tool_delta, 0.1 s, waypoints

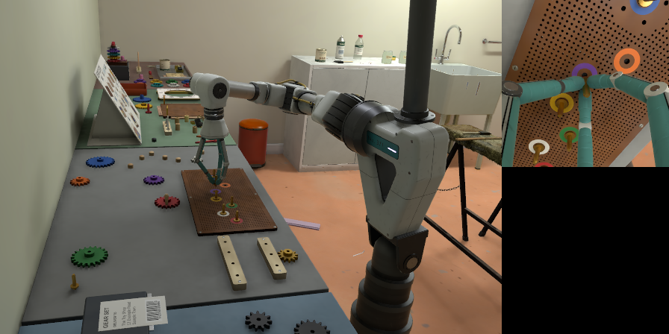R -76 577 1313, 6 100 0, 97 -6 23, 4, tips 0 -8 199, 8 4 200, -8 4 200. Base. Camera 625, 2 37 93, 100 -6 0

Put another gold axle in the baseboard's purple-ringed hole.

R500499523502501500496t500507498i490494496m510494496 B500500500
